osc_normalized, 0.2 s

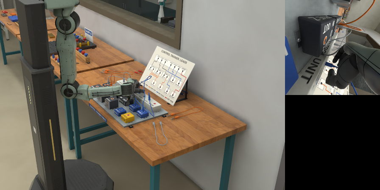R 533 -35 80, 92 12 -38, -11 99 4, 14, tips 22 33 129, 23 79 130, 8 52 90, -13 48 80. Base. Camera -587 -1844 1078, 48 76 -44, 85 -53 1

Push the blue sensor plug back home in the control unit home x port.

[-0.014, -0.003, 0.056, 0.000, 0.000, 0.000, 0.76, 0.000, 0.000, 0.000, 0.000, 0.000, 0.000, 0.000, 0.000, 0.000, 0.000, 0.000, 0.000, 0.000, 0.000, 0.000]
